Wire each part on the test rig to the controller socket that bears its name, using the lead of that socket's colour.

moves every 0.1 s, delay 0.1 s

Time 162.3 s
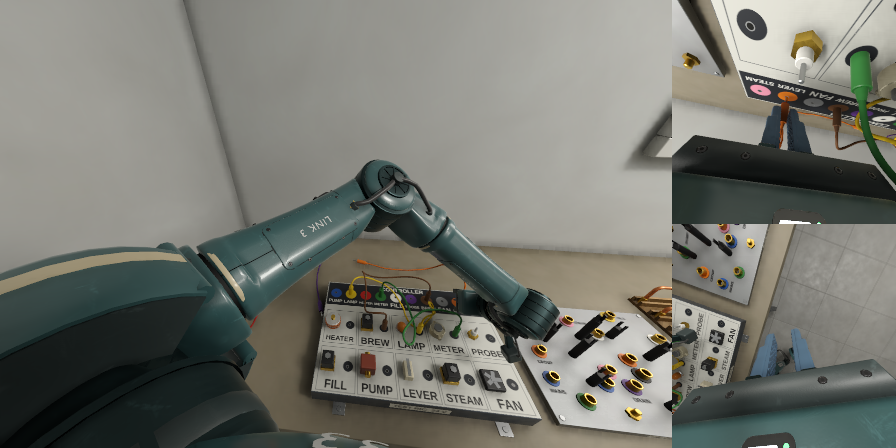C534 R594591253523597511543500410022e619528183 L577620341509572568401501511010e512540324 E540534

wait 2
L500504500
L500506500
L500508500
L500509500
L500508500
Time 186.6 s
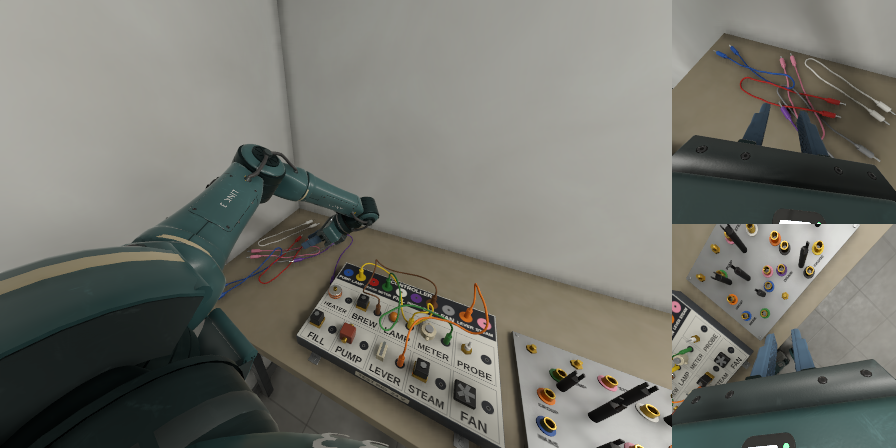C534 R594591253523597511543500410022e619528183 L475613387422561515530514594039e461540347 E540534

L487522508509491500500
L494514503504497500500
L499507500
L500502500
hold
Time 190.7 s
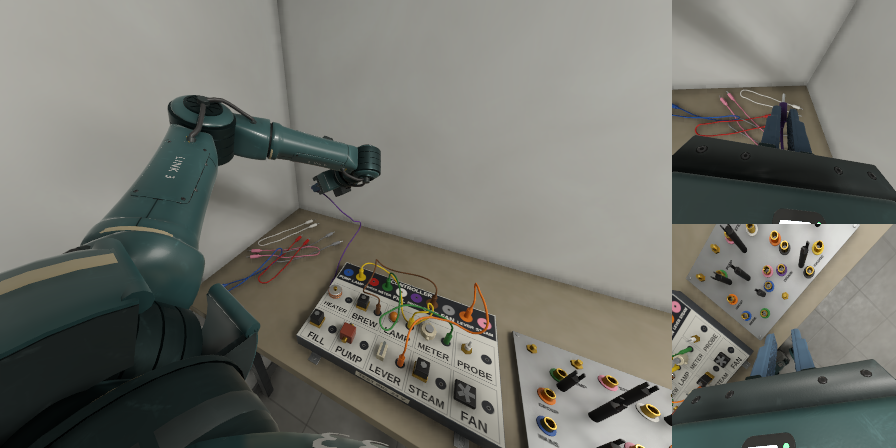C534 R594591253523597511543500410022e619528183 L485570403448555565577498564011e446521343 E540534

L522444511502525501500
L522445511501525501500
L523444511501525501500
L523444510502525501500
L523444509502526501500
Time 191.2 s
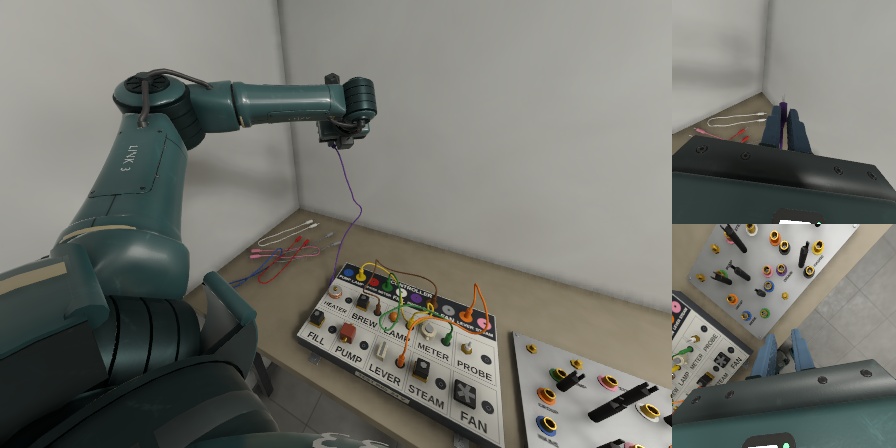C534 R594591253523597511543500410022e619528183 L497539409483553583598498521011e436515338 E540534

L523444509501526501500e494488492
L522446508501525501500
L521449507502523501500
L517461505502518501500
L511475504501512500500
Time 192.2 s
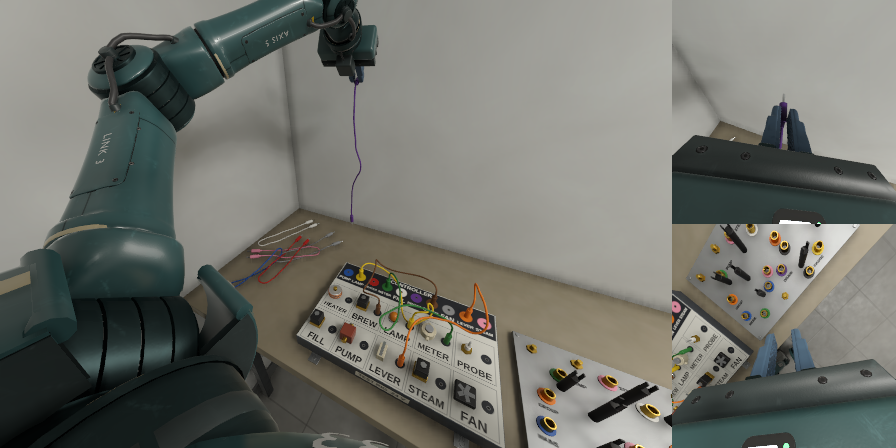C534 R594591253523597511543500410022e619528183 L511506414527550582595499469011e436508335 E540534

hold
L500501500
hold
hold
hold
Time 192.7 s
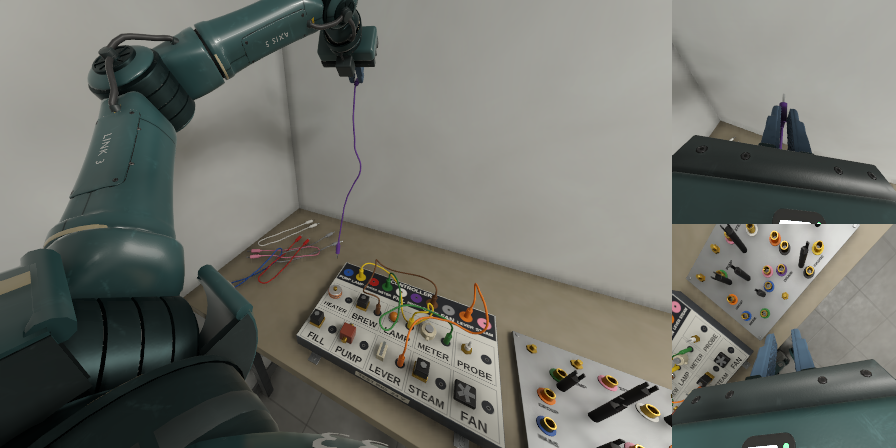C534 R594591253523597511543500410022e619528183 L511506414527550582595499469011e436508335 E540534

hold
hold
hold
hold
hold
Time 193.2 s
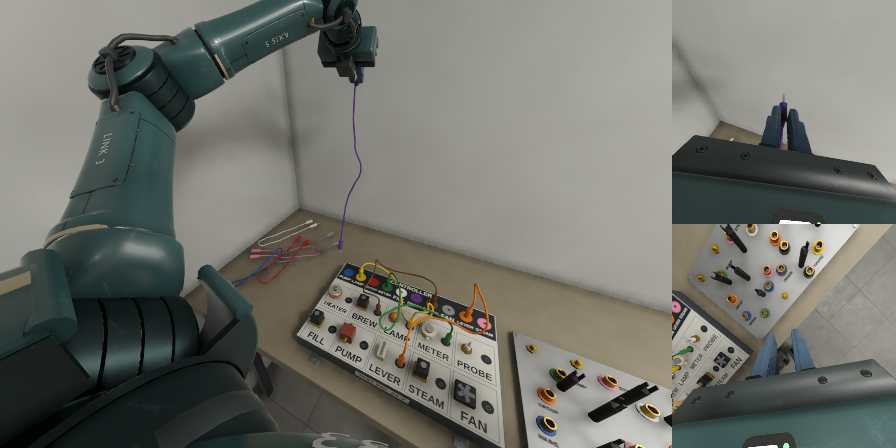C534 R594591253523597511543500410022e619528183 L511506414527550582595500469011e436508335 E540534

hold
hold
hold
hold
hold
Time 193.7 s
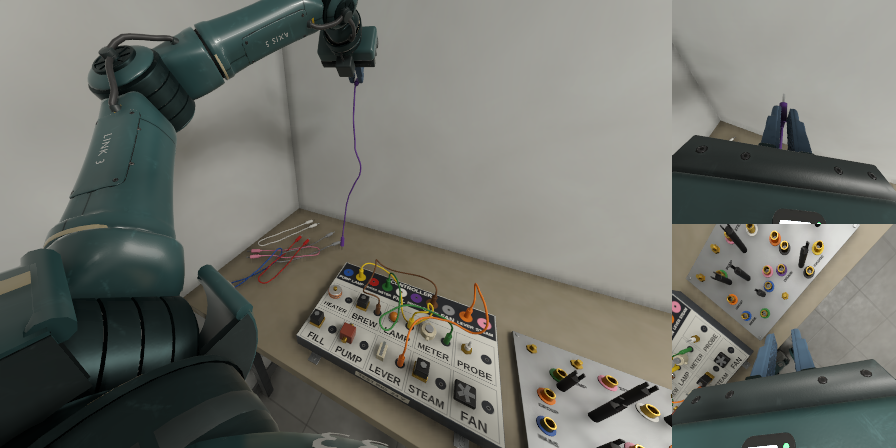C534 R594591253523597511543500410022e619528183 L511506414527550582595500469011e436508335 E540534

hold
hold
hold
hold
hold
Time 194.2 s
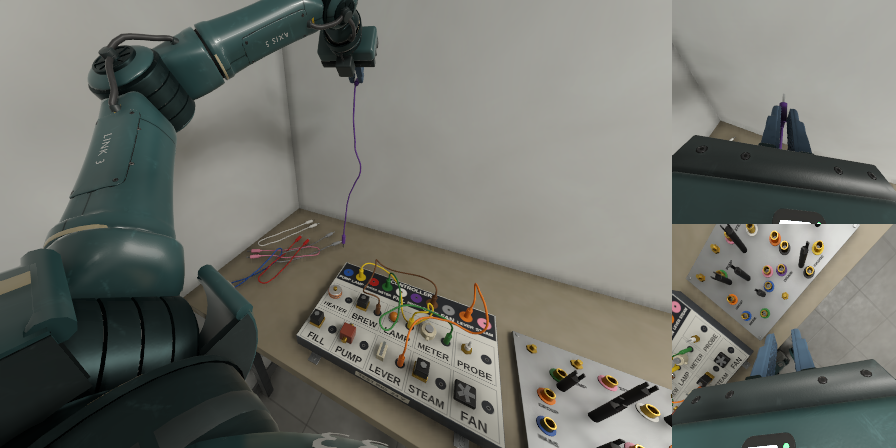C534 R594591253523597511543500410022e619528183 L511506414527550582595500469011e436508335 E540534

hold
hold
hold
hold
hold
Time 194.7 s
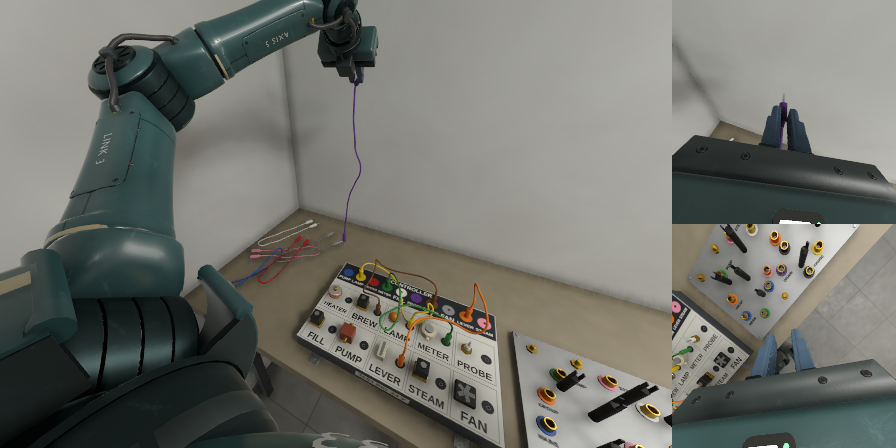C534 R594591253523597511543500410022e619528183 L511506414527550582595500469011e436508335 E540534

hold
hold
hold
hold
hold
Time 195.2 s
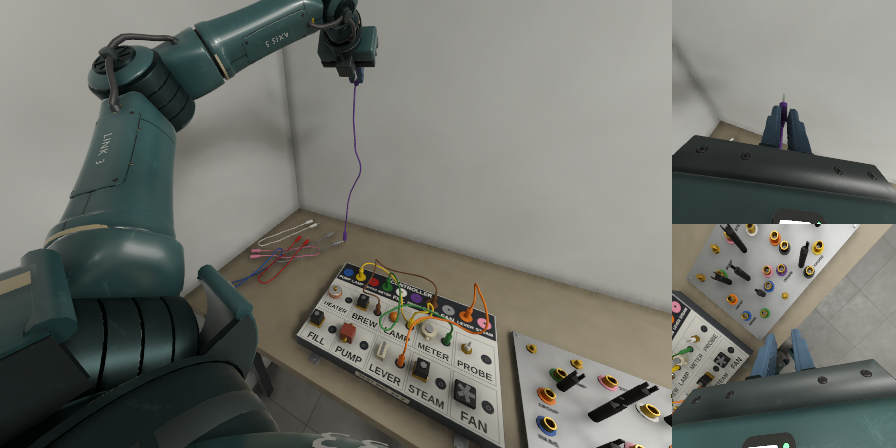C534 R594591253523597511543500410022e619528183 L511506414527550582595500469011e436508335 E540534

hold
hold
hold
hold
hold
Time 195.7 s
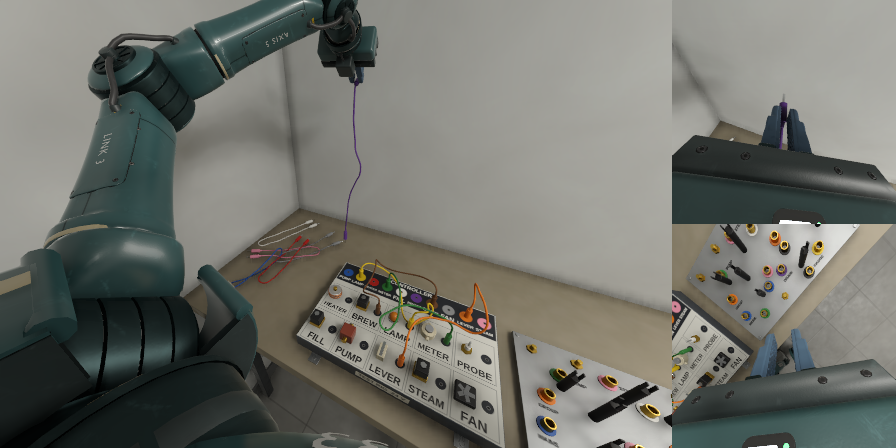C534 R594591253523597511543500410022e619528183 L511506414527550582595500469011e436508335 E540534

hold
hold
hold
hold
hold
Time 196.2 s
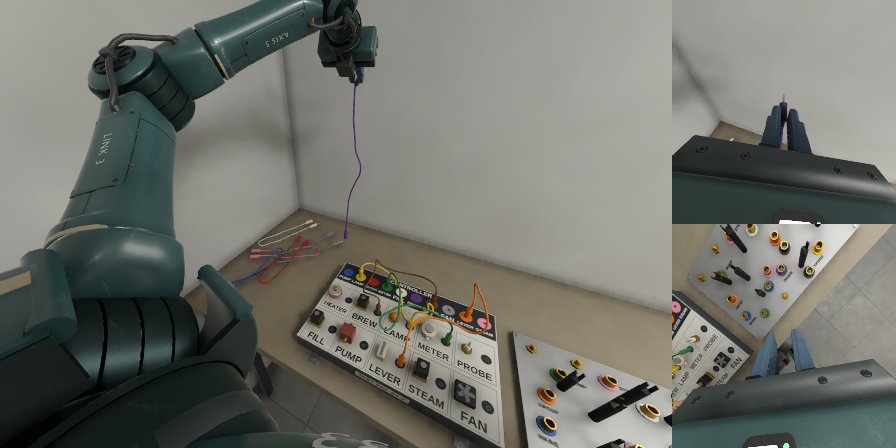C534 R594591253523597511543500410022e619528183 L511506414527550582595500469011e436508335 E540534

hold
hold
hold
hold
hold
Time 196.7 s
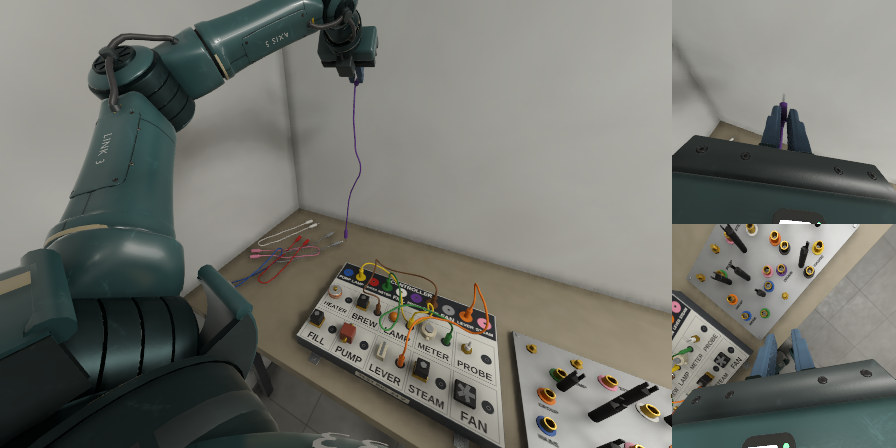C534 R594591253523597511543500410022e619528183 L511506414527550582595500469011e436508335 E540534

hold
hold
hold
hold
hold
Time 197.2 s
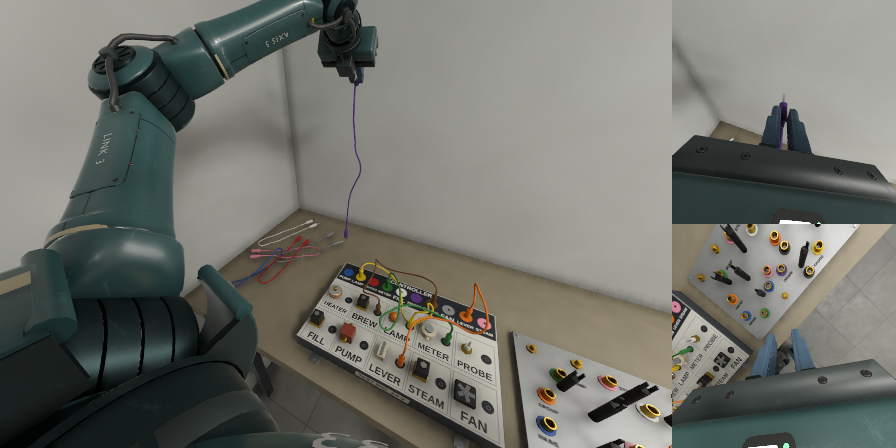C534 R594591253523597511543500410022e619528183 L511506414527550582595500469011e436508335 E540534

L503501501500501501500
L507503501499502501500
L513505501499502500500
L517507501499503500500
L520508501498503501500
L520508501498503501500
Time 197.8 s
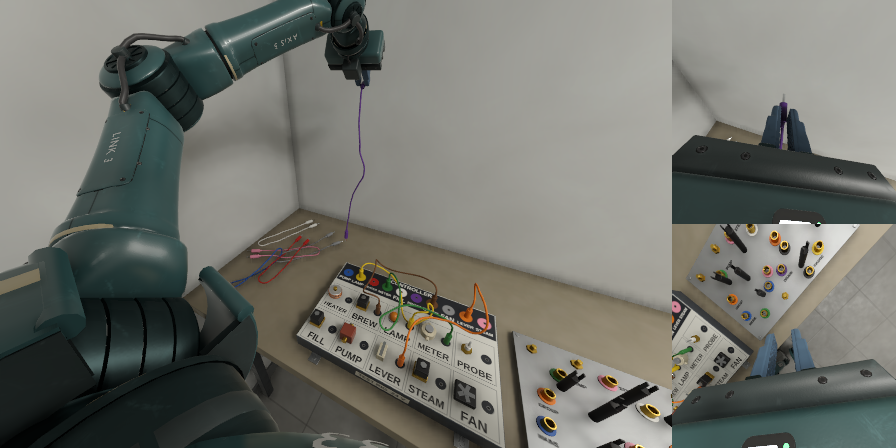C534 R594591253523597511543500410022e619528183 L515507414529551581594500467010e439508336 E540534

L520507501498504501500
L520507501498504501500
L521507501499503500500
L521508501499503500500
L520508502498504501500
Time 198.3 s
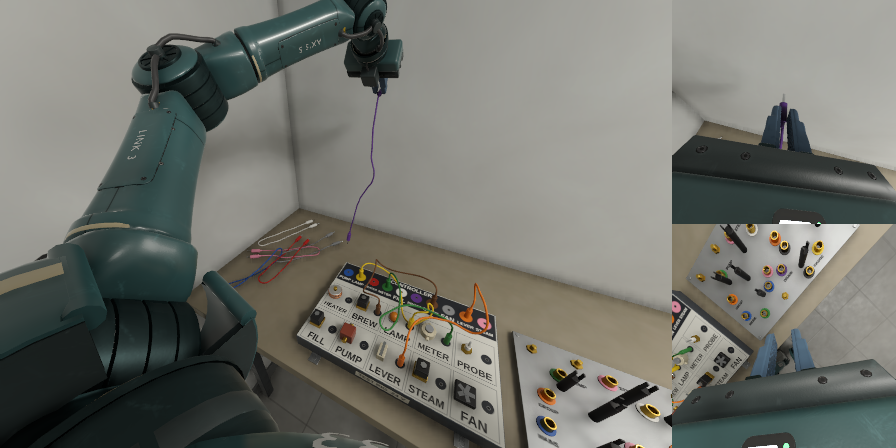C534 R594591253523597511543500410022e619528183 L528512415533555577592500460010e448508337 E540534

L520508502498504501500e518498501
L521509501498503501500
L520510501498503501500
L516516501499503501500
L512525499500503502500
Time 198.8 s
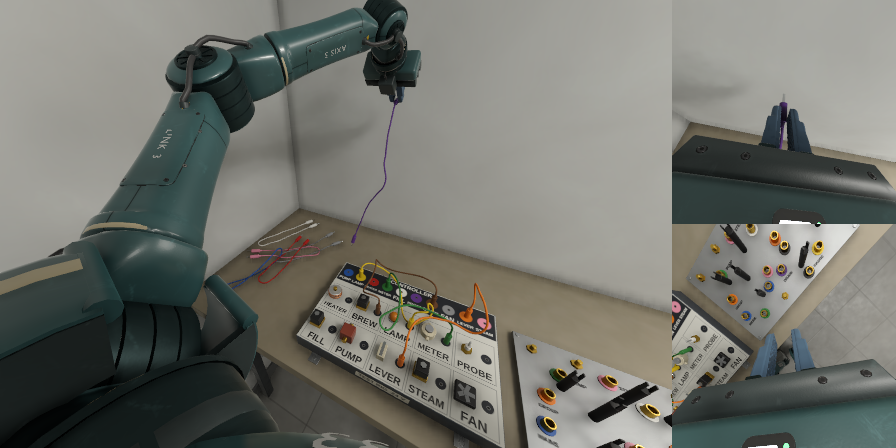C534 R594591253523597511543500410022e619528183 L539517416537558572589500454010e457508338 E540534

L507532493501507506500
L505535485502512512500
L505533475505519520500
L506530467506525526500
L505527464507528529500
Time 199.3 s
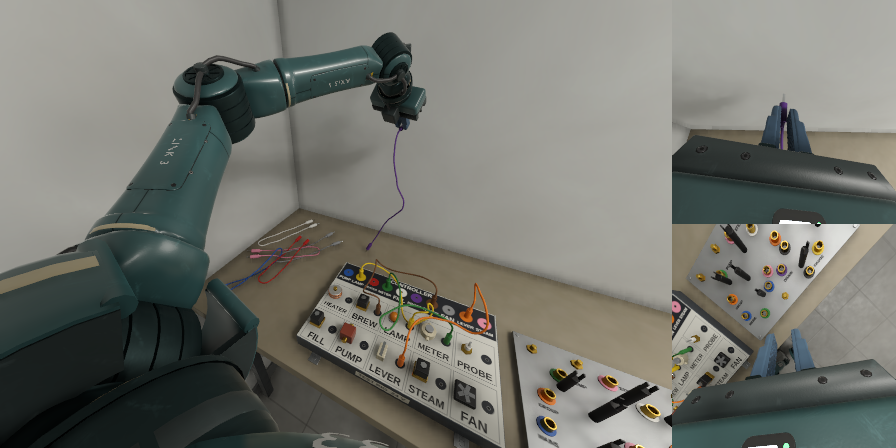C534 R594591253523597511543500410022e619528183 L543532411539562569580513442010e455512340 E540534

L506526463507528530500e499495498
L506527463507528530500e504493497
L506527464507529530500
L505527464507529531500
L504526464507528530500
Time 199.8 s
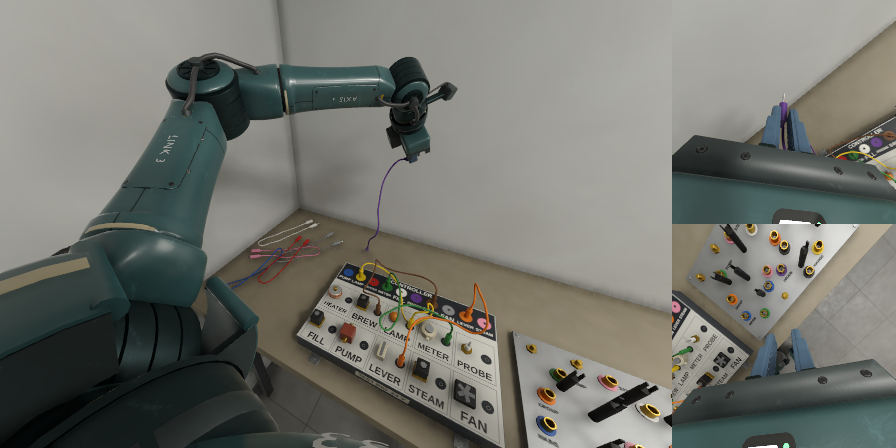C534 R594591253523597511543500410022e619528183 L546549390534574557515556419011e454511339 E540534

L505526464507528530500
L505526465507528530500
L505526465507528530500
L504525465507528530500
L504525465507528531500e528492491
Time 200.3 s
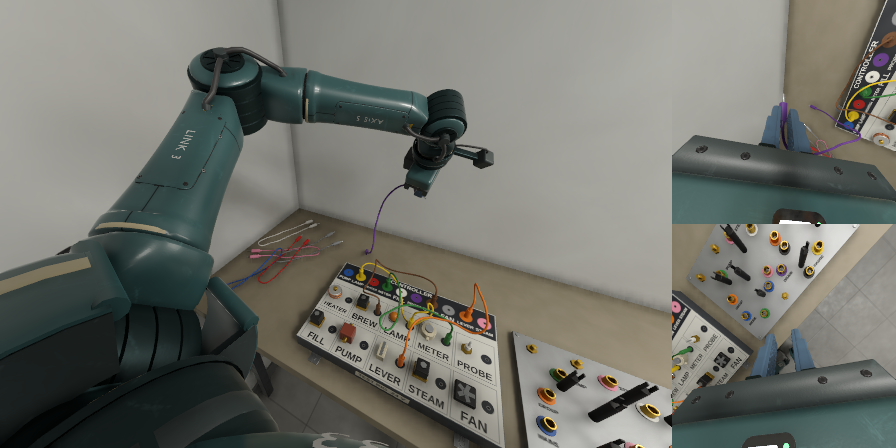C534 R594591253523597511543500410022e619528183 L548562372520581554448556436011e464508338 E540534

L504525466507528531500e531493490
L505524466507528530500e533495489
L505525467507528529500
L504528471506524525500
L503533478505519520500
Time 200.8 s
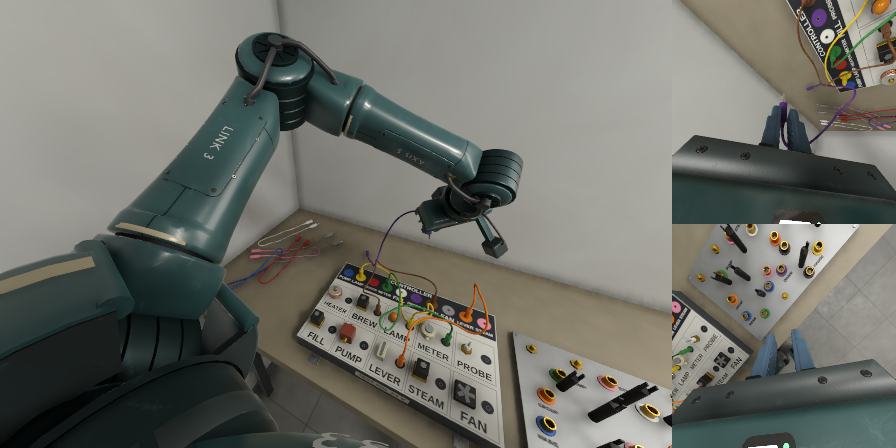C534 R594592253523597511543500410022e619528183 L551576353504580560403516484011e481506332 E540534

L501541487502512512500
L499547494501505505500
L498550499e515531507
L498549500e511538510
L499543500500500500500e507536509
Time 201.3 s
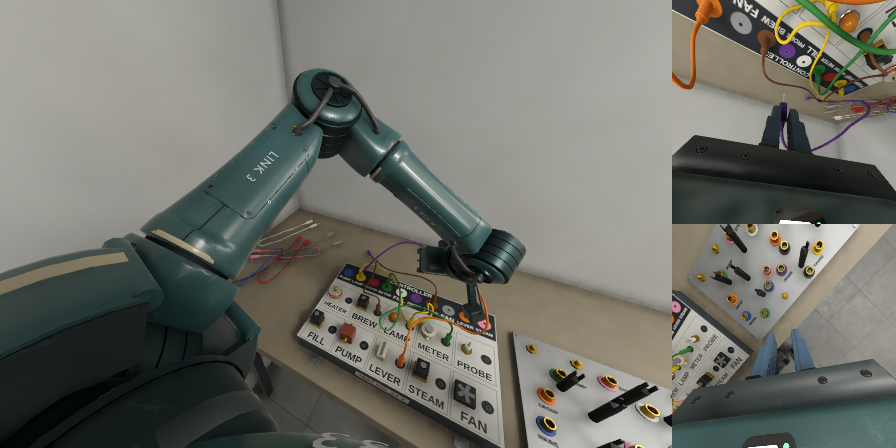C534 R594592253523597511543500410022e619528183 L551600344499576565401490509011e494516332 E540534

L499534500e503532508
L499522500e502523505
L500512501e500512503
L500505500
hold
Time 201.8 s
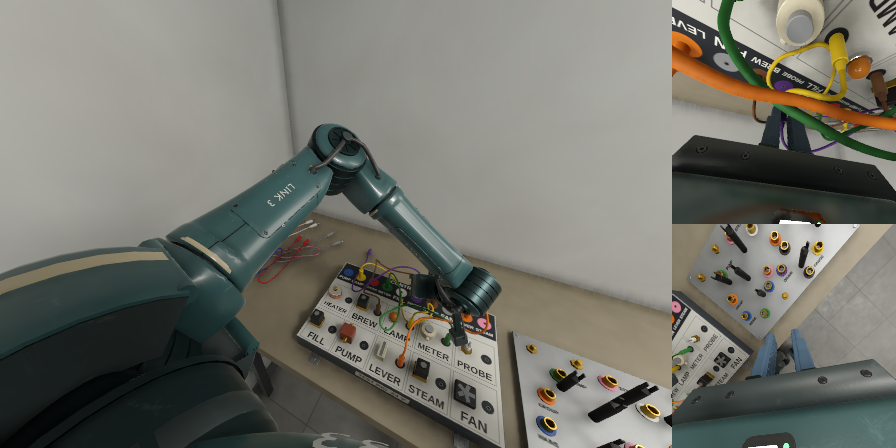C534 R594591253523597511543500410022e619528183 L551616345499576565401490509011e496531335 E540534

L500500500
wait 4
L501499500
hold
hold
hold
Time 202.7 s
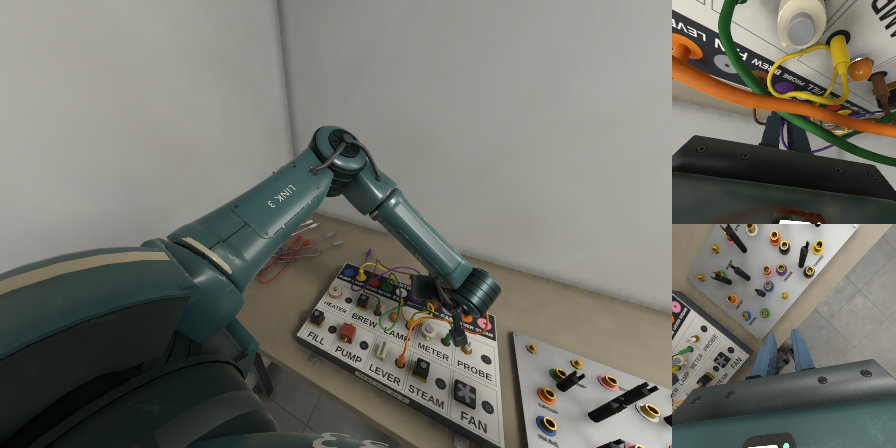C534 R594591253523597511543500410022e619528183 L551616345499576565401490509011e496531335 E540534

hold
L500502499501500500500
L500503498502500500500
L500504499502500500500
L500505499
L500505500
L500505500
